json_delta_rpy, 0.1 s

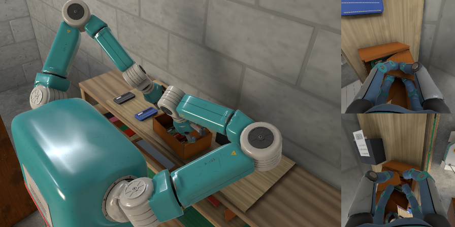R 398 -101 175, 51 2 -86, -59 73 -33, 29, tips 0 -22 123, 22 0 123, 0 21 123, -22 0 123. L 458 132 143, 59 -8 -80, 64 66 40, 3, tips 0 7 122, 7 0 123, 0 -9 123, -9 0 122. Base. Camera -191 -643 853, 53 60 -60, 76 -65 3

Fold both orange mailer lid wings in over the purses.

{"right": {"position": {"x": 6.8, "y": -10.6, "z": 11.1}, "rotation": {"roll": -0.1, "pitch": 2.9, "yaw": -0.2}, "grip": 0.24}, "left": {"grip": 0.00}}
